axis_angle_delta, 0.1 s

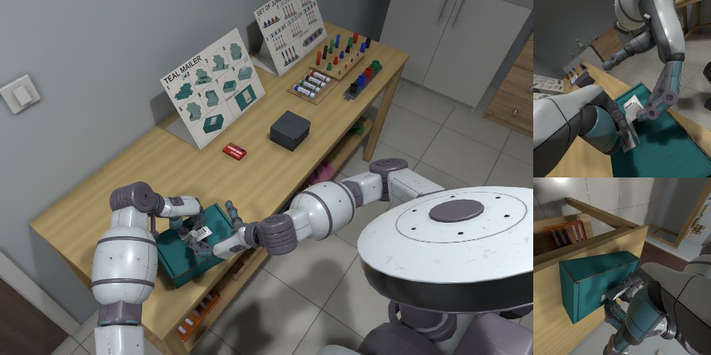R 642 -17 932, 93 -24 -28, 8 87 -48, 119, tips 21 -13 152, 34 129 154, 9 130 155. L 714 21 873, 0 0 -100, 22 98 0, 5, tips 22 -48 151, 30 -72 153, 6 -73 153. Base. Camera 141 341 1920, 40 -47 -79, -74 -67 2

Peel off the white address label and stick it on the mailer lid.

right position: 0.0 0.0 -0.1; thumb: 0.0 0.0 0.0; index: 0.0 -0.1 0.1; middle: 0.0 0.0 0.0
left position: 0.0 0.0 -0.4; rotation: 0.68 0.68 -0.29 0.1; gripper: 1.2; thumb: -0.1 0.6 0.2; index: 0.0 -0.2 0.1; middle: 0.0 -0.2 0.1
base: 0.0 0.0 0.0
